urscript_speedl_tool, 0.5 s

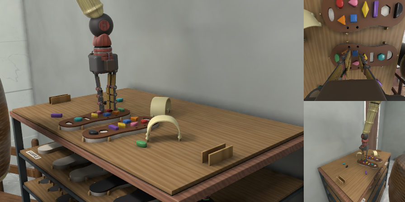R -171 302 1210, 0 100 0, -76 0 -65, 27. Base. Camera 369, -1 24 97, 100 3 0

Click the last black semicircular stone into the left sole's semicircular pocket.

speedl(in_tool([-0.182, -0.099, -0.028, 0.00, 0.01, -0.34]), a=5)
rq_move(192)
set_base([0.000, 0.000, 0.000])
